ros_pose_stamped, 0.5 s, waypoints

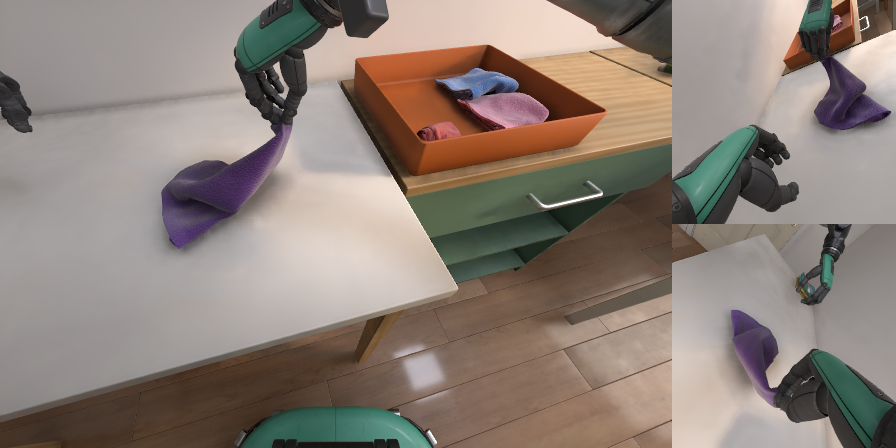R 570 77 905, 23 5 -97, -3 100 4, 0, tips 16 40 124, 16 57 125, 4 52 126, -13 48 122, -27 50 109. L 502 407 925, 4 -2 -100, -81 58 -5, 34, tips 15 -23 125, 21 -71 126, 4 -71 125, -13 -72 122, -27 -74 109. Base. Head 0 32. Camera 245 0 1087, 59 0 -80, 0 -100 0
right_pose: {position: {x: 0.5703, y: 0.0770, z: 0.9049}, orientation: {x: -0.014, y: 0.993, z: 0.022, w: 0.117}}
right_gripper: {position: 0.0000}
right_thumb: {thumb_x: 0.0158, thumb_y: 0.0399, thumb_z: 0.1241}
right_index: {index_x: 0.0163, index_y: 0.0567, index_z: 0.1255}
right_middle: {middle_x: 0.0043, middle_y: 0.0522, middle_z: 0.1261}
right_ring: {ring_x: -0.0125, ring_y: 0.0480, ring_z: 0.1221}
right_little: {little_x: -0.0270, little_y: 0.0502, little_z: 0.1095}
left_pose: {position: {x: 0.5019, y: 0.4071, z: 0.9255}, orientation: {x: -0.457, y: 0.889, z: -0.020, w: 0.011}}
left_gripper: {position: 0.0337}
left_thumb: {thumb_x: 0.0148, thumb_y: -0.0225, thumb_z: 0.1245}
left_index: {index_x: 0.0211, index_y: -0.0714, index_z: 0.1256}
left_middle: {middle_x: 0.0039, middle_y: -0.0710, middle_z: 0.1249}
left_ring: {ring_x: -0.0126, ring_y: -0.0724, ring_z: 0.1220}
left_little: {little_x: -0.0275, little_y: -0.0743, little_z: 0.1094}
base: {forward: 0.0000, left: 0.0000, turn_left: 0.000}
head: {pan: -0.001, tilt: 0.559}

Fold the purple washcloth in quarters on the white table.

right_pose: {position: {x: 0.5846, y: 0.0433, z: 0.8798}, orientation: {x: 0.045, y: 0.997, z: 0.012, w: 0.068}}
right_thumb: {thumb_x: 0.0194, thumb_y: 0.0740, thumb_z: 0.1058}
right_index: {index_x: 0.0197, index_y: 0.0371, index_z: 0.1169}
right_middle: {middle_x: 0.0050, middle_y: 0.0414, middle_z: 0.1203}
left_pose: {position: {x: 0.5096, y: 0.3751, z: 0.9195}, orientation: {x: -0.429, y: 0.903, z: -0.022, w: 0.008}}
left_gripper: {position: 0.0341}
left_thumb: {thumb_x: 0.0148, thumb_y: -0.0223, thumb_z: 0.1245}
left_index: {index_x: 0.0210, index_y: -0.0715, index_z: 0.1259}
left_middle: {middle_x: 0.0039, middle_y: -0.0711, middle_z: 0.1249}
left_ring: {ring_x: -0.0126, ring_y: -0.0725, ring_z: 0.1221}
left_little: {little_x: -0.0274, little_y: -0.0746, little_z: 0.1095}
